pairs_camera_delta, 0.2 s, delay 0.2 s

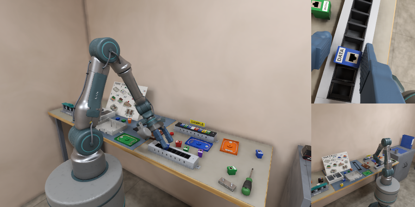R 54 235 954, 50 86 -11, -61 26 -75, 48. Base. Camera 597, 0 -95 -32

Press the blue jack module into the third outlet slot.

position x=-4 y=-18 z=-7 rotation rx=+9.5 ry=-4.2 rz=+12.3 grip=+4 | base forward=+0 left=+0 turn_left=+0.0
